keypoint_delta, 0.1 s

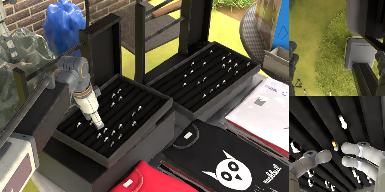R -141 960 1014, 15 96 22, -52 -11 85, 14, tips 0 -17 130, 12 15 130, -12 15 130. L -415 761 1128, 0 100 0, 70 0 -71, 126, tips 0 75 145, 12 -74 147, -12 -74 147. Camera 1158, 1 65 76, 100 -1 0

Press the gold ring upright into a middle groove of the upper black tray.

R500509500498498503502499495t500500500i500500500m500500500 L500500500
